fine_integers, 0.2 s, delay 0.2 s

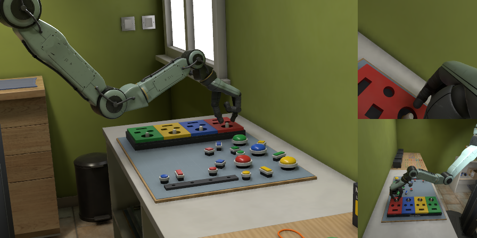R 674 390 82, 1 1 -100, 94 33 1, 12, tips 20 34 149, 21 78 150, 8 52 89, -13 48 79. Base. Camera 678 -1611 572, -9 97 -24, 100 8 -5
67384,39027,8172,-18174,-25619,-206,1227,1969,3374,14877,2069,7833,14988,834,5188,8938,-1335,4823,7936,0,0,0

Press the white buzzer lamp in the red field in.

65258,38199,8553,-18186,-25635,4,1220,1954,3329,14878,2054,7849,14983,830,5191,8951,-1333,4823,7947,-3,0,2
